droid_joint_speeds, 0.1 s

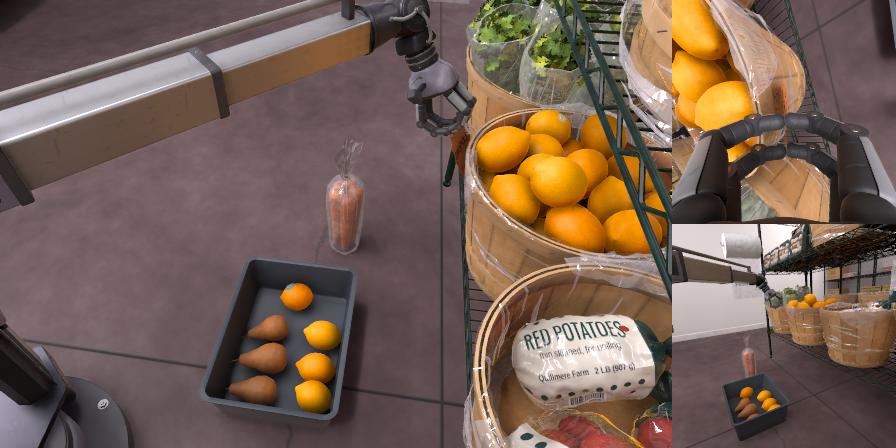R joints -82 260 260 -31 -77 -111, 319 1028 630, 53 15 -83, -80 -24 -55, 0, tips 18 -6 128, 18 7 131, -18 8 131, -18 -5 129. Torso joints 505. Camera 702 302 1203, -48 48 -74, 71 71 0

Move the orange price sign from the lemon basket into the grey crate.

[-0.04, -0.005, -0.005, 0.00, -0.03, 0.04, 1.00, 0.000, 0.000, 0.000, 0.000, 0.000, 0.000, 0.000, 0.000, 0.000, 0.000, 0.000, 0.000, 0.000]
